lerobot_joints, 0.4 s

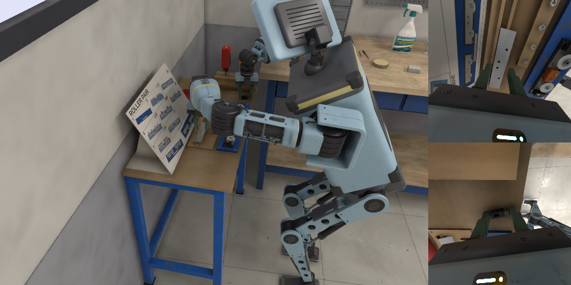R joints 140 78 -118 121 -92 79 -61, 413 -390 19, 1 0 -100, -97 -23 -1, 44. L joints 125 2 -98 69 -84 84 -23, 558 -35 47, 0 0 -100, -100 0 0, 37. Torso joints 338. Base. Camera 243 1217 951, 16 -78 -61, -98 -21 1
{"right_j1.pos": 140.0, "right_j2.pos": 78.2, "right_j3.pos": -118.3, "right_j4.pos": 121.4, "right_j5.pos": -92.4, "right_j6.pos": 78.8, "right_j7.pos": -60.8, "right_grip.pos": 40, "left_j1.pos": 125.3, "left_j2.pos": 1.9, "left_j3.pos": -98.2, "left_j4.pos": 68.8, "left_j5.pos": -83.6, "left_j6.pos": 83.8, "left_j7.pos": -23.4, "left_grip.pos": 33, "t1.pos": 338.0, "forward.pos": 0.0, "left.pos": 0.0, "turn_left.pos": 0.0}

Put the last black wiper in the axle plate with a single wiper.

{"right_j1.pos": 139.5, "right_j2.pos": 78.5, "right_j3.pos": -118.4, "right_j4.pos": 121.6, "right_j5.pos": -93.0, "right_j6.pos": 78.0, "right_j7.pos": -60.3, "right_grip.pos": 40, "left_j1.pos": 125.3, "left_j2.pos": 1.9, "left_j3.pos": -98.2, "left_j4.pos": 68.9, "left_j5.pos": -83.6, "left_j6.pos": 83.8, "left_j7.pos": -23.4, "left_grip.pos": 33, "t1.pos": 338.0, "forward.pos": 0.0, "left.pos": -0.2, "turn_left.pos": 0.0}
